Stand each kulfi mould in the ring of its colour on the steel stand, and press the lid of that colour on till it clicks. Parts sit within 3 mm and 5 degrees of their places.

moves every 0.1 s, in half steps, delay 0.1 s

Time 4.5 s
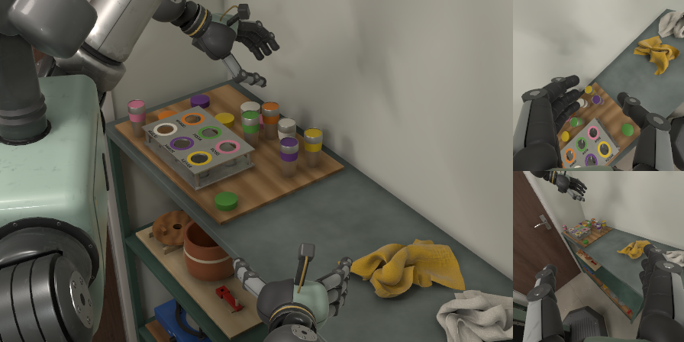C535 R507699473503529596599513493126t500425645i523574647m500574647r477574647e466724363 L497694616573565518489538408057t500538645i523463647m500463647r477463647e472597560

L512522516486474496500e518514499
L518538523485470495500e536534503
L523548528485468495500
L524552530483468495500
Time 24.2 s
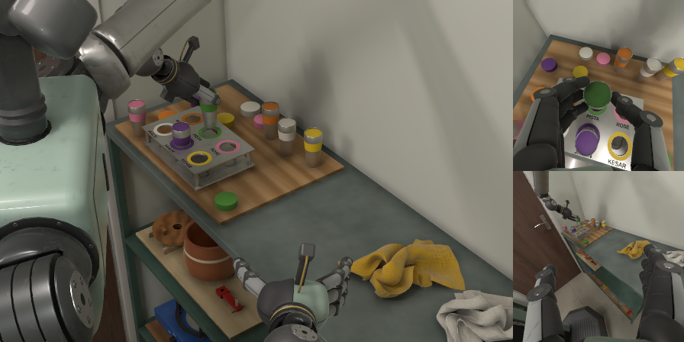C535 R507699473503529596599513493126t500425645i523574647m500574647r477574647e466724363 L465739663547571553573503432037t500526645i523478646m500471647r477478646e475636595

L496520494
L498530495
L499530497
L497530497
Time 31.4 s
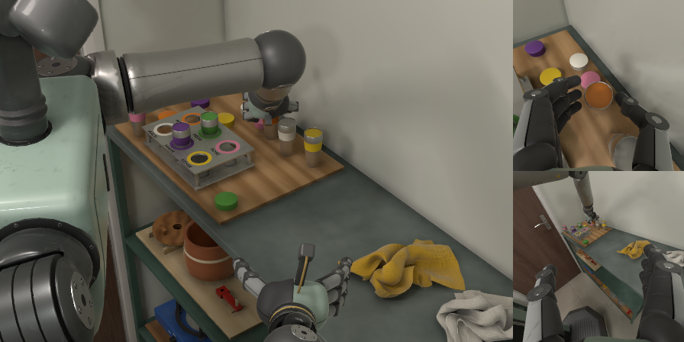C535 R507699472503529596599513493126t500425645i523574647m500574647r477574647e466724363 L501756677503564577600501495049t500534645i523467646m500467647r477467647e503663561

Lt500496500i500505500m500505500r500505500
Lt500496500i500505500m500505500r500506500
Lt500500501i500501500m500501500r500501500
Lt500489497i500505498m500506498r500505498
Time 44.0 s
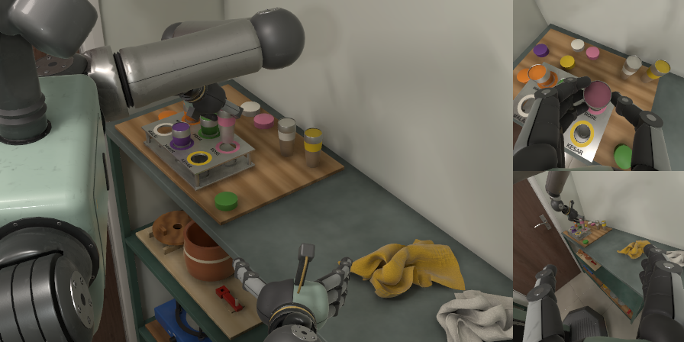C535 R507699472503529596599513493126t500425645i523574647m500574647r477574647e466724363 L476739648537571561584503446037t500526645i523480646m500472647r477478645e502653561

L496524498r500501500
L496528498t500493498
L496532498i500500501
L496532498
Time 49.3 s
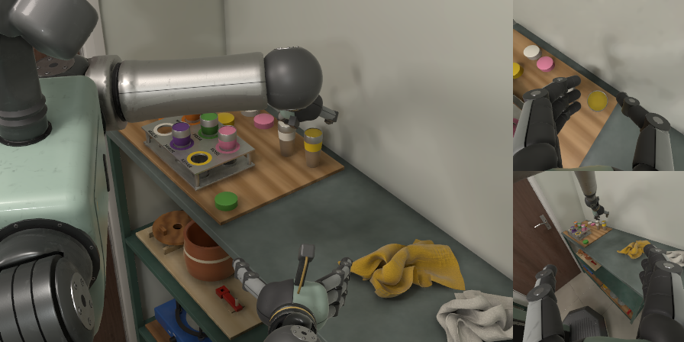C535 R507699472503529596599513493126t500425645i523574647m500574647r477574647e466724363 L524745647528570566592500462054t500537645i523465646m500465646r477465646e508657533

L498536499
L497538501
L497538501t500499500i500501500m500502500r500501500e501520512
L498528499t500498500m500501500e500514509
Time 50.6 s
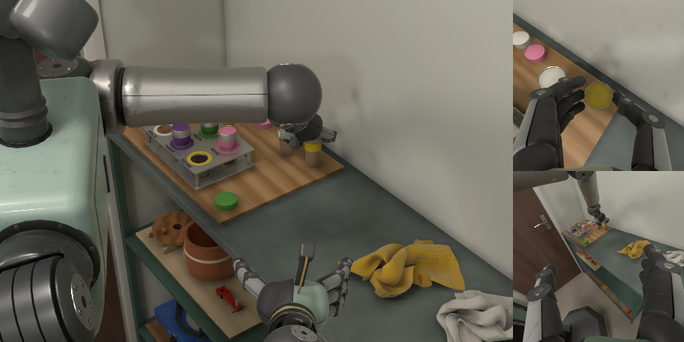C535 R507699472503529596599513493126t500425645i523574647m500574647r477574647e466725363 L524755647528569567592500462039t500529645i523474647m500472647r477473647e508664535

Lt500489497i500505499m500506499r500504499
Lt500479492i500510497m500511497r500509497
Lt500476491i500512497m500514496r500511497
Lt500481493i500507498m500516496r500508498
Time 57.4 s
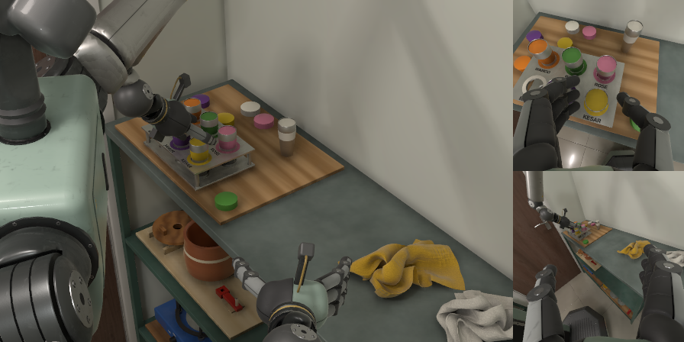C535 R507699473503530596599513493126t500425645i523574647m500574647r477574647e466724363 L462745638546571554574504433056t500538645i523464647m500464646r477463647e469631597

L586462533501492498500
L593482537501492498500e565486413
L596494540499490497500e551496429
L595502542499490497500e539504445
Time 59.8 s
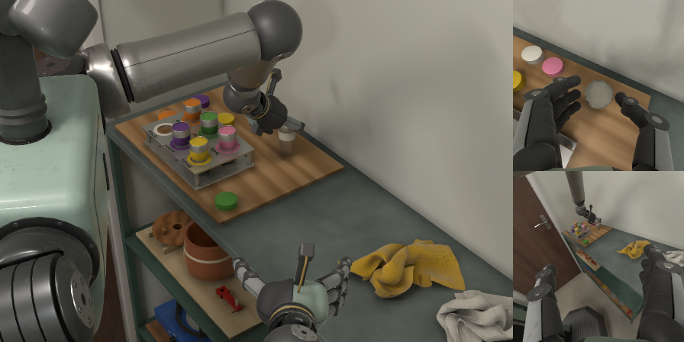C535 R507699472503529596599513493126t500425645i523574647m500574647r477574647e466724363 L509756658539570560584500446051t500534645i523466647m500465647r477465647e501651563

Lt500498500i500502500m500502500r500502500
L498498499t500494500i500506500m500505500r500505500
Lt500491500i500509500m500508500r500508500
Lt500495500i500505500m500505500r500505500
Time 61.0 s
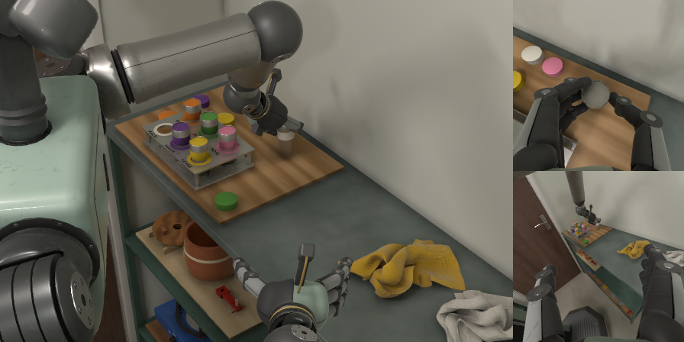C535 R507699472503529596599513493126t500425645i523574647m500574647r477574647e466724363 L509756658539570560584500446036t500523643i523481644m500470647r477478645e501651563

Lt500486496i500503500m500518496r500507499
L498496499t500488497i500501500m500514497r500506499
L496478500500498500500t500489497m500513497r500504499
L493454501500496500500t500490497i500499500m500511497
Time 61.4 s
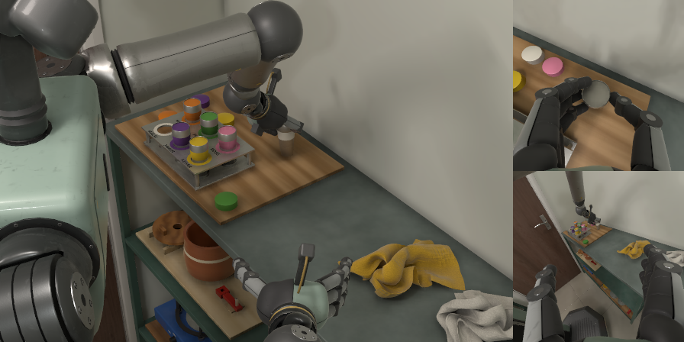C535 R507699473503529596599513493126t500425645i523574647m500574647r477574647e466724363 L509754658538570561584500446036t500524644i523482645m500470647r477478646e501650562

L479428502500490500500t500492498i500498501m500510498r500503500
L462412501500486500500t500493498r500502500e493436482
L441412505499480502500t500494499i500498501m500511498e487430485
L422422509499476502500t500495499e484440491
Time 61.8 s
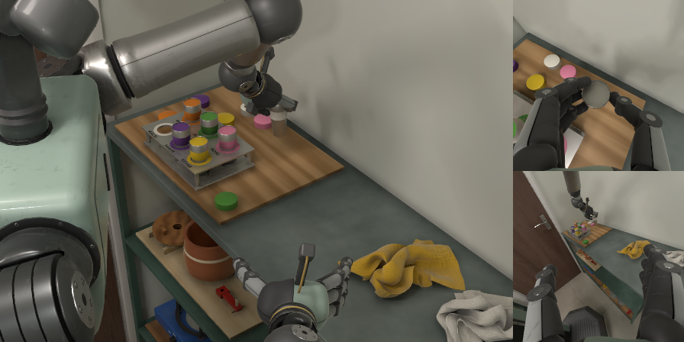C535 R507699472503529596599513493126t500425645i523574647m500574647r477574647e466724363 L501738659532570564589501455037t500524644i523481645m500470647r477478646e500637559

L409442512499476502500i500498501r500501500e485458500
L400456513499474502500m500509498e485468509
L395468515499474502500t500495498i500498500m500507498e487478514
L393476514500474500500t500496499r500500499e486484522
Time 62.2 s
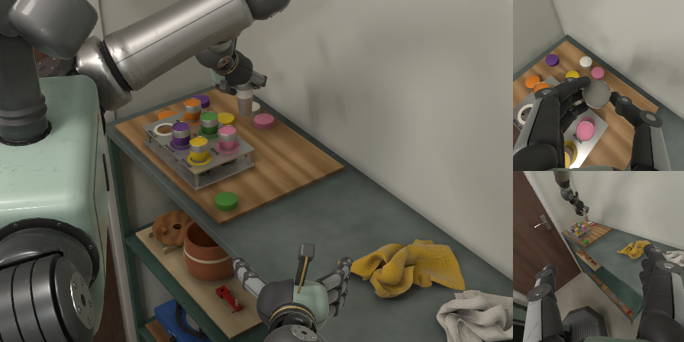C535 R507699472503529596599513493126t500425645i523574647m500574647r477574647e466724363 L483728662520571568596501471037t500525645i523479646m500470647r477478646e497630559

L393486514500474500500e485492528
L391494513499474502500m500510498e485500533
L391508513499472502500t500493498i500501500m500511498r500501500e488512536
L393518514501472503500t500492498i500502500e489520541
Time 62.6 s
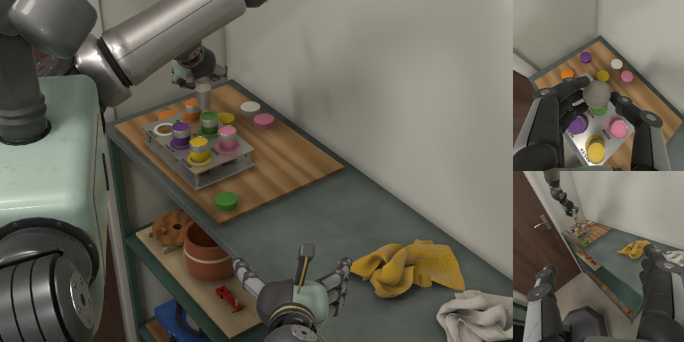C535 R507699472503529596599513493126t500425645i523574647m500574647r477574647e466724363 L460726665506571570599502490037t500526645i523478646m500471647r477478645e493628566

L405534513501474503500e490530543
L420546508499474502500t500491498i500502500m500511498r500502500
L447546505499480502500t500492498
L476538500500488500500t500493498m500509498
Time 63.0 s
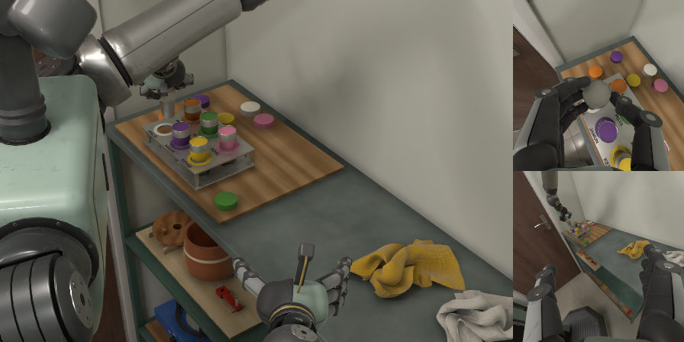C535 R507699473503530596599513493126t500425645i523574647m500574647r477574647e466724363 L440736667491571569599503510037t500525645i523480646m500471647r477478646e491636577

L492520499502494501500t500494498i500499500
Lt500495499m500508498r500501500
Lt500496499
hold
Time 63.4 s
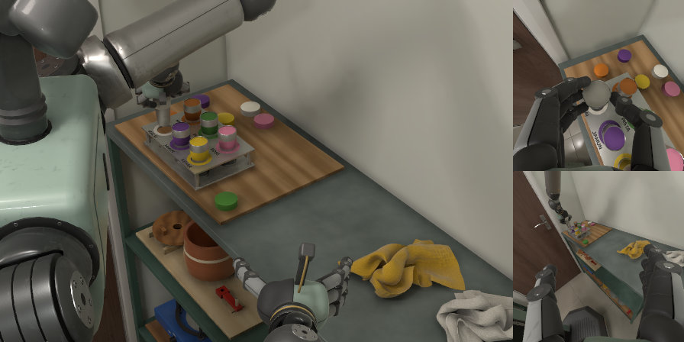C535 R507699473503529596599513493126t500425645i523574647m500574647r477574647e466724363 L439739668489571570599503513037t500526645i523480646m500471647r477478646e491639577

L499500497r500499500
L502510496m500509498
L503520497r500500501
L502526496501500498500
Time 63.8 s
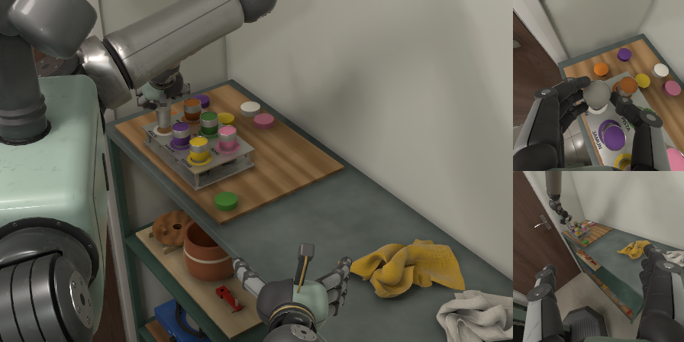C535 R507699473503529596599513493126t500425645i523574647m500574647r477574647e466724363 L440741667489571570599503513037t500526645i523479646m500471647r477477646e492640577

L499530497r500501500
L499532497m500508498e497520512
L496532498e497520512
L496528498
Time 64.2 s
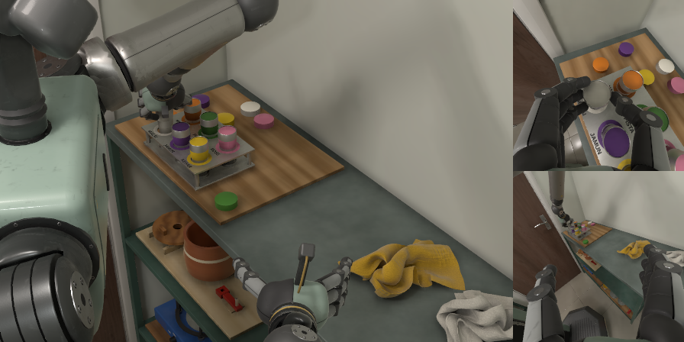C535 R507699473503529596599513493126t500425645i523574647m500574647r477574647e466724363 L440748667489571570599502513037t500526645i523479646m500471647r477478646e492644579

L499522497
L499516497m500509498
L499512497
hold
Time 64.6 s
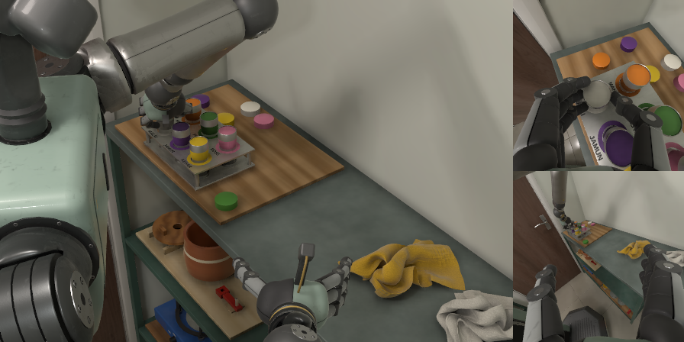C535 R507699473503529596599513493126t500425645i523574647m500574647r477574647e466724363 L440753667489571570599503513037t500526645i523479646m500471647r477478646e492649580

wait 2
Lt500498499m500504499
Lt500499500m500501500
L499494497t500501500m500499500r500499500
Li500499500m500499500
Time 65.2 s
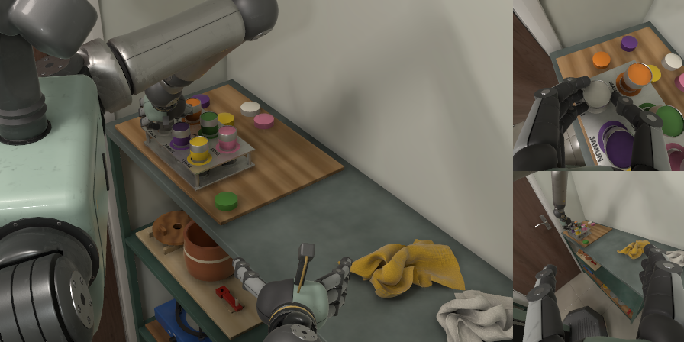C535 R507699473503529596599513493126t500425645i523574647m500574647r477574647e466724363 L440753667489571570599503513039t500527645i523479646m500470647r477478646e492649580

L498494499t500501500i500498500m500499500r500498500
Lt500502500i500497500m500499500r500498500
L498496499t500505500i500494500m500496500r500494500
Lt500508499i500489500m500493499r500490500
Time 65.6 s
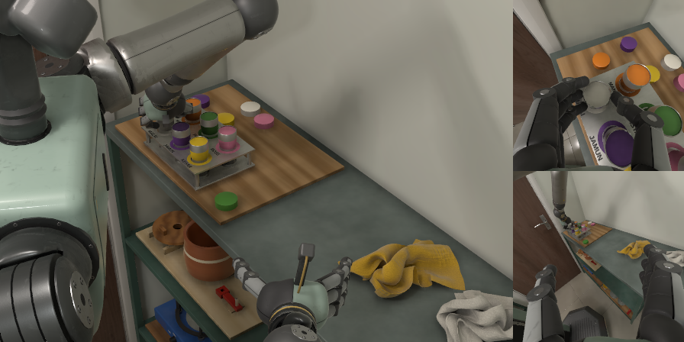C535 R507699472503529596599513493126t500425645i523574647m500574647r477574647e466724363 L440752667489571570599503513042t500528645i523477646m500469647r477476646e492649580

Lt500508499i500489500m500493499r500490500
Lt500505500m500496500
Lt500503500m500499500
L496496498m500502500
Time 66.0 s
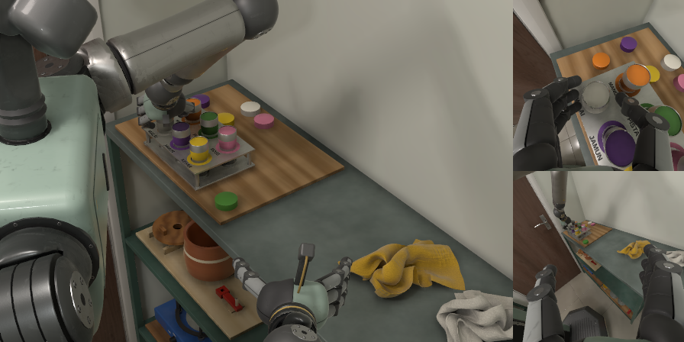C535 R507699473503529596599513493126t500425645i523574647m500574647r477574647e466724363 L440752667489571570599503513056t500536645i523466646m500462647r477466646e492649580

L496482498i500499501m500503500
L498466499
L499450497
L499438497e498452484
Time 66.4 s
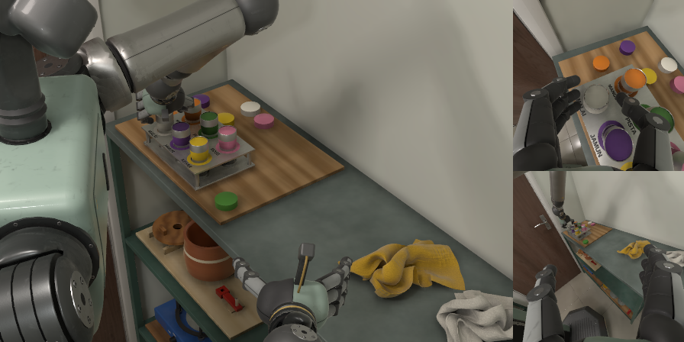C535 R507699473503529596599513493126t500425645i523574647m500574647r477574647e466724363 L440746667489571570599502513054t500536645i523465647m500465647r477465646e492644578

L498446499
L498462499
L498480499
hold
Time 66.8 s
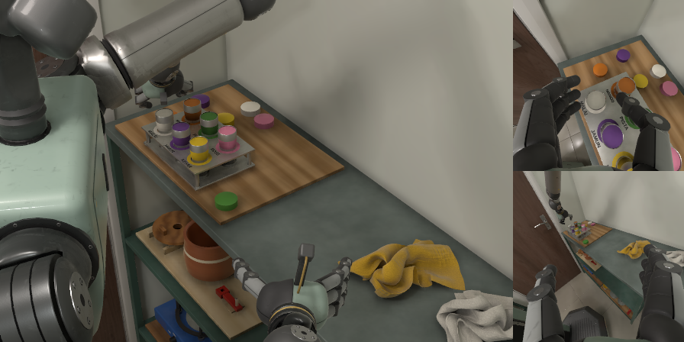C535 R507699472503529596599513493126t500425645i523574647m500574647r477574647e466724363 L440738667489571570599502513054t500536645i523465647m500465647r477465646e492638577

hold
hold
B500501500
B498507496
B493520488
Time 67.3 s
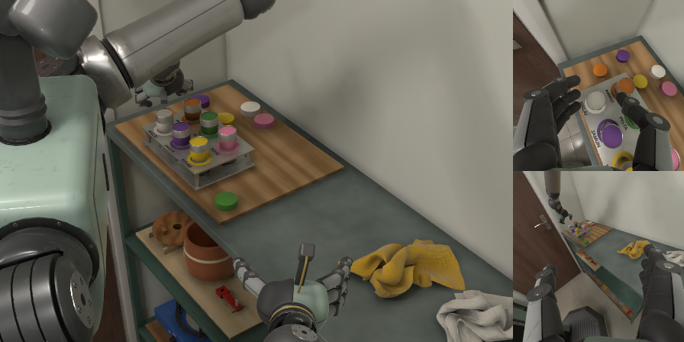C535 R507699473503529596599513493126t500425645i523574647m500574647r477574647e465724364 L440738667489571570599502513054t500536645i523465647m500465647r477465646e492638577

B489534480
B486546474
B484554471
B482557469
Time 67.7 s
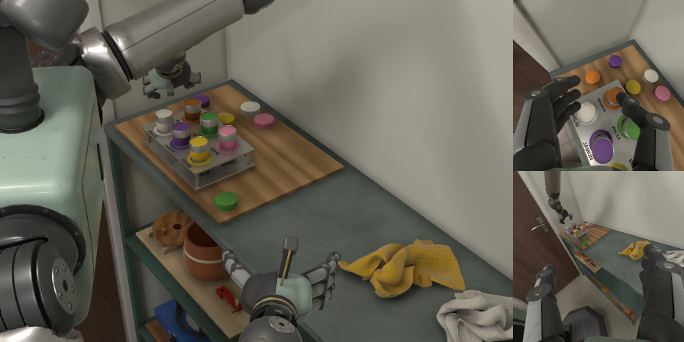C535 R502699479508529595598513488126t500425645i523574647m500574647r477574647e455724373 L445737677493570571600502508054t500536645i523465647m500465647r477465646e491638585

B483556468
B485551470
B487542475
B490530483
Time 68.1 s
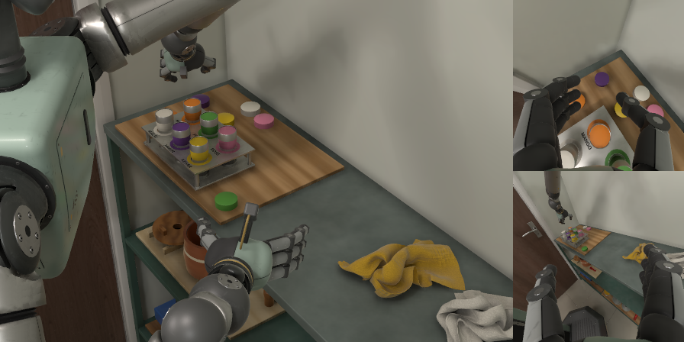C535 R491699496517530594597512478126t500425645i523574647m500574647r477574647e432724395 L455738699500571571600502497054t500536645i523465647m500465647r477465646e492638602

L498494495500500500500 B495516491
hold
hold
hold
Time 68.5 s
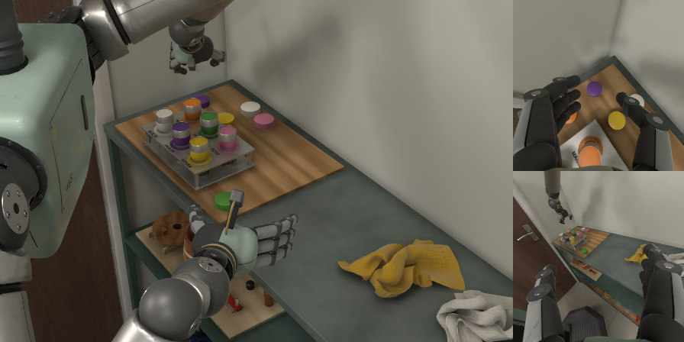C535 R489699500520530593596513476126t500425645i523574647m500574647r477574647e429724399 L458738703502571570600503495054t500536645i523465647m500465647r477465646e492637604

hold
L493504506
hold
hold
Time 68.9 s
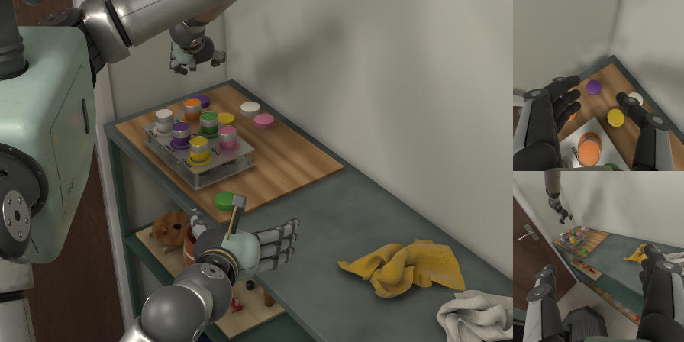C535 R489699499520529594596513476126t500425645i523574647m500574647r477574647e429724399 L458738703502571570600503495054t500536645i523465647m500465647r477465646e492638605

hold
hold
hold
L498496499497494497500t500503500i500497500m500497500r500497500
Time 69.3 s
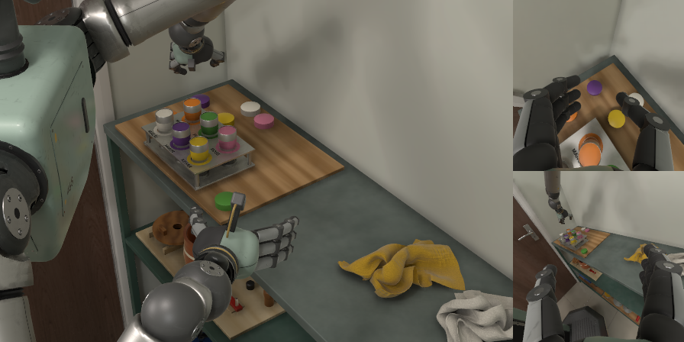C535 R489699499520529594596513476126t500425645i523574647m500574647r477574647e429724399 L458738703502571570600503495054t500536645i523465647m500465647r477465646e492638605

L503494499493488495500
L510496498491480492500
L518498495487474490500
L526500492485472489500
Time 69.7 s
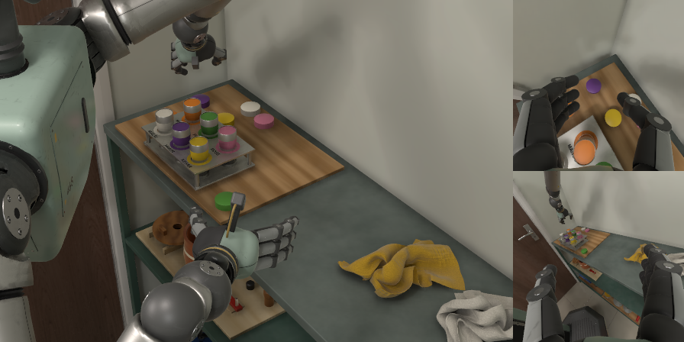C535 R489699500520529594596513476126t500425645i523574647m500574647r477574647e429724399 L459738702498575566600498506059t500539645i523462647m500462647r477463646e491634604

L530502491485470489500
L532506492485470489500
L532508492486470487500e485480513
L533510490484468486500
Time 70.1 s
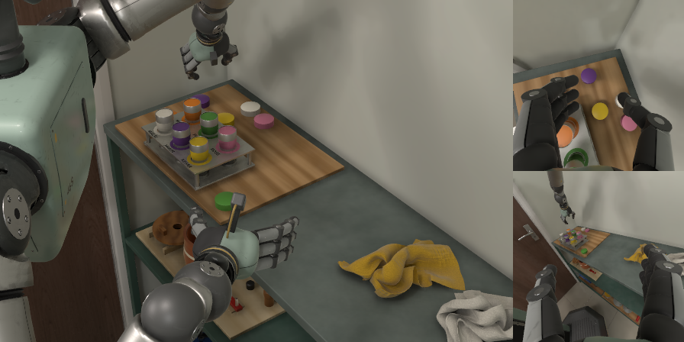C535 R489699499520529594596513476126t500425645i523574647m500574647r477574647e429724399 L465739701491581558596492526059t500539645i523462647m500462647r477463646e490631604

L534510491483468488500
L534512491485470489500
L537514490486470487500
L535514489484470486500
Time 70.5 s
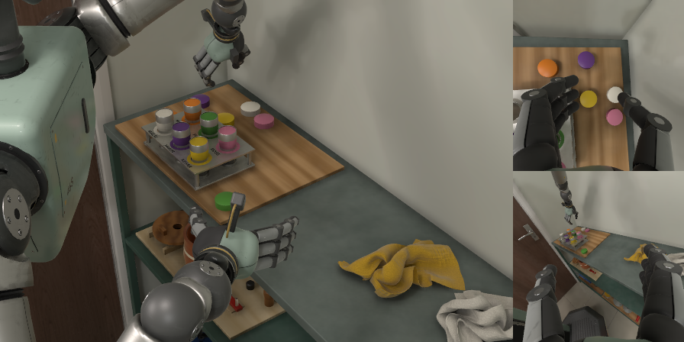C535 R489699499520529594596513476126t500425645i523574647m500574647r477574647e429724399 L474742699486589544585488551059t500539645i523462647m500462647r477462646e486627610

L534514491484470486500
L534516491486470487500
L534516491486470487500
L534518491484470486500
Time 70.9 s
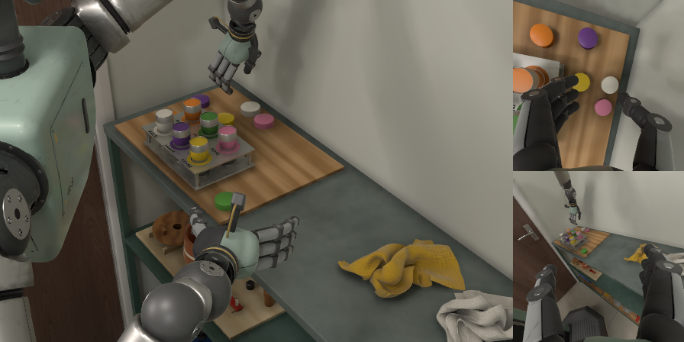C535 R489699500520529594596513476126t500425645i523574647m500574647r477574647e429724399 L482746697487594531570487570059t500539645i523462647m500462647r477462646e481627617

L533518490483470488500
L533520490483470488500
L533522490486470487500
L528524491486470487500
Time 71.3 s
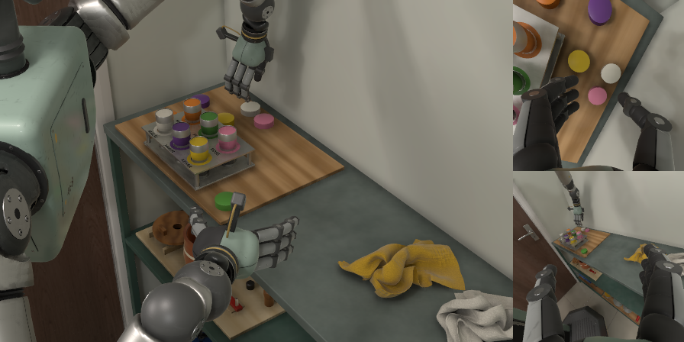C535 R489699500520529594596513476126t500425645i523574647m500574647r477574647e429724399 L490751695490598516551491586059t500539645i523462647m500462647r477462646e476630626

L526524492484470486500
L522524494484470486500
L517524496488474488500e481530533
L509520495491480492500e491526520
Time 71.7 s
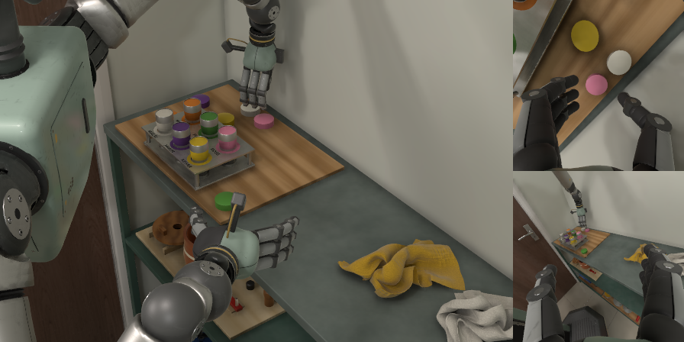C535 R489699500520529594596513476126t500425645i523574647m500574647r477574647e429724399 L496757694497600504530497595059t500539645i523462647m500462647r477462646e470635635

L502514495493488495500e494520513
L502506496497494497500e497512507
hold
hold
